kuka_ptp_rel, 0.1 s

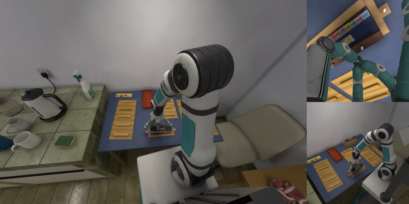R joints -7 15 139 -2 25 18, 400 41 99, 1 -1 -100, 99 -16 1, 12, tips 0 -14 132, 96 -31 142, 8 11 132, -8 11 132, -103 -34 138. Torso joints 702. Base. Camera 16 169 844, 62 -16 -77, -24 -97 0

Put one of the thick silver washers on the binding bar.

PTP_REL {A1 -0.14, A2 0.31, A3 0.00, A4 -0.03, A5 -0.32, A6 0.17}
GRIP(0.0)
